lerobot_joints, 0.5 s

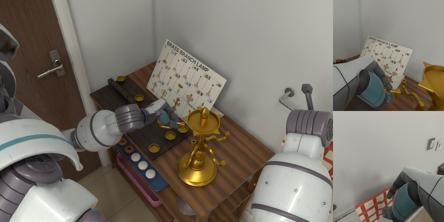R joints 56 68 -27 104 48 -69 86, 767 -504 443, 45 37 -81, 64 -76 0, 11, tips 21 36 153, 23 81 155, 8 54 92. L joints 27 6 -45 126 -28 -97 96, 577 -68 236, 48 -41 -78, -67 -74 -3, 0, tips 23 -44 153, 26 -70 155, 8 -55 79. Torso joints 538. Base. Camera 61 -608 1117, 44 51 -74, 76 -65 0
{"right_j1.pos": 55.6, "right_j2.pos": 67.6, "right_j3.pos": -26.7, "right_j4.pos": 103.6, "right_j5.pos": 48.3, "right_j6.pos": -69.4, "right_j7.pos": 86.3, "right_grip.pos": 9, "right_thumb_x.pos": 21.4, "right_thumb_y.pos": 36.1, "right_thumb_z.pos": 153.0, "right_index_x.pos": 23.1, "right_index_y.pos": 80.7, "right_index_z.pos": 154.6, "right_middle_x.pos": 8.4, "right_middle_y.pos": 54.2, "right_middle_z.pos": 92.5, "left_j1.pos": 27.5, "left_j2.pos": 6.2, "left_j3.pos": -44.9, "left_j4.pos": 126.1, "left_j5.pos": -28.0, "left_j6.pos": -97.1, "left_j7.pos": 96.0, "left_grip.pos": 0, "left_thumb_x.pos": 22.7, "left_thumb_y.pos": -44.5, "left_thumb_z.pos": 152.9, "left_index_x.pos": 26.4, "left_index_y.pos": -69.7, "left_index_z.pos": 155.2, "left_middle_x.pos": 8.5, "left_middle_y.pos": -55.4, "left_middle_z.pos": 79.2, "t1.pos": 538.1, "forward.pos": 0.0, "left.pos": 0.0, "turn_left.pos": 0.0}

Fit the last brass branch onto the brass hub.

{"right_j1.pos": 55.5, "right_j2.pos": 67.7, "right_j3.pos": -26.7, "right_j4.pos": 103.6, "right_j5.pos": 48.4, "right_j6.pos": -69.3, "right_j7.pos": 86.3, "right_grip.pos": 9, "right_thumb_x.pos": 21.6, "right_thumb_y.pos": 36.2, "right_thumb_z.pos": 153.0, "right_index_x.pos": 23.1, "right_index_y.pos": 80.9, "right_index_z.pos": 154.7, "right_middle_x.pos": 8.8, "right_middle_y.pos": 54.1, "right_middle_z.pos": 91.8, "left_j1.pos": 29.6, "left_j2.pos": 1.8, "left_j3.pos": -49.1, "left_j4.pos": 122.4, "left_j5.pos": -27.6, "left_j6.pos": -96.3, "left_j7.pos": 94.4, "left_grip.pos": 0, "left_thumb_x.pos": 29.8, "left_thumb_y.pos": -73.4, "left_thumb_z.pos": 140.9, "left_index_x.pos": 29.3, "left_index_y.pos": -41.7, "left_index_z.pos": 142.6, "left_middle_x.pos": 8.5, "left_middle_y.pos": -55.5, "left_middle_z.pos": 79.1, "t1.pos": 538.1, "forward.pos": 0.1, "left.pos": 0.0, "turn_left.pos": 0.0}
